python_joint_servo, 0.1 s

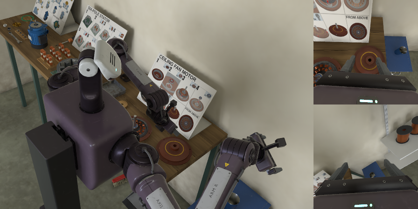R joints 81 112 -53 127 -60 -4 -39, 465 -462 426, 81 -10 -57, -34 -88 -33, 110. L joints 96 14 -108 109 -72 -35 -1, 490 -1 149, 57 -4 -82, -7 -100 -1, 64. Torso joints 819. Base. Camera -364 -667 1266, 55 50 -67, 73 -68 9
right.servo_j([1.409, 1.957, -0.923, 2.219, -1.055, -0.062, -0.683])
right.gripper.move(0.110)
left.servo_j([1.675, 0.251, -1.891, 1.899, -1.257, -0.606, -0.010])
left.gripper.move(0.064)
torso.move(0.819)
base.move(0.000, 0.000, 0.000)

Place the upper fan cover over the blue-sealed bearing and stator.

right.servo_j([1.410, 1.961, -0.928, 2.224, -1.049, -0.063, -0.683])
left.servo_j([1.606, 0.169, -1.939, 1.786, -1.189, -0.676, -0.037])
torso.move(0.821)
